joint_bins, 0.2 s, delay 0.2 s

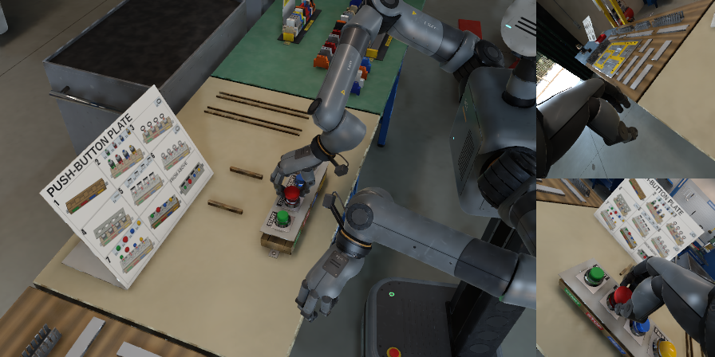R joints 113 33 -97 95 -106 65 -89, 520 100 101, 4 1 -100, 100 4 4, 32, tips 17 23 123, 26 71 125, 6 71 124, -13 42 57. L joints 120 122 -114 124 -114 84 -101, 434 427 148, 0 0 -100, -57 -82 0, 40, tips 17 -19 123, 26 -75 125, 6 -76 124, -13 -41 66. Torso joints 616. Base. Camera 455 949 991, 10 -70 -71, -99 -14 0

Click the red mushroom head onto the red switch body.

129 129 129 128 130 129 126 45 128 128 128 128 128 128 128 128 128 128 128 128 128 128 128 128 128 128 128 106 128 128 128 128 128 128 128 128 128 128 128 128 128 128 128 128
